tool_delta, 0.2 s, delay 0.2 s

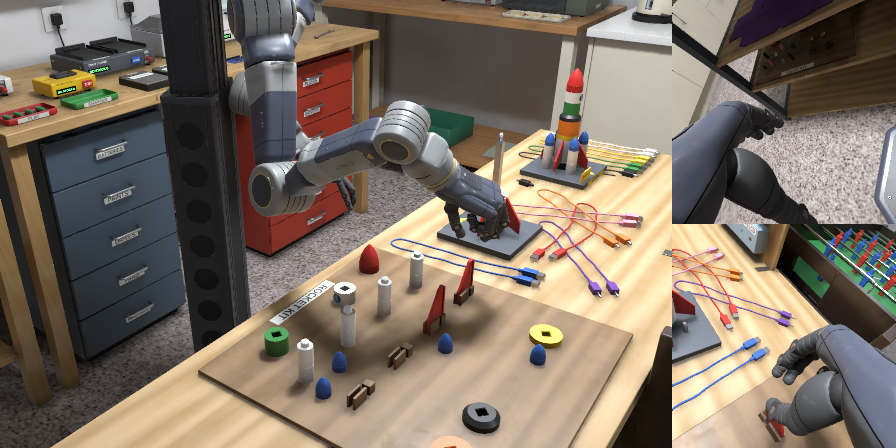R 215 505 967, 6 96 28, 100 -4 -7, 22, tips 15 28 124, 24 65 126, 6 65 125, -10 40 66, -21 39 60. L -28 777 1650, 0 100 0, -99 0 13, 96, tips 15 12 123, 21 -106 124, 4 -106 125, -13 -107 122, -28 -104 102. Base. Camera 1428, -1 45 89, 100 1 0

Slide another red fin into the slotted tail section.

R445453484492500535501t500499500i500500500m500500500r500500499l500500500 L500500500 B500500500
